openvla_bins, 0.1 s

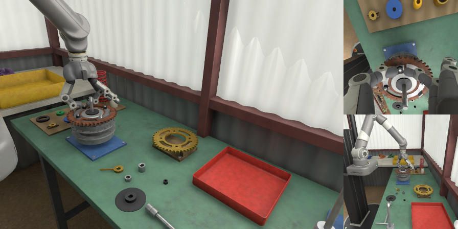R -335 -33 865, -5 90 43, 82 -21 53, 13, tips 0 -19 158, 30 112 167, 0 17 161, -30 121 160. Base. Camera 1243, 5 -90 -44

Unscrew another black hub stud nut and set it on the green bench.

128 128 128 126 166 146 22 128 128 128 128 131 126 128 128 128 128 128 128 128 128 128
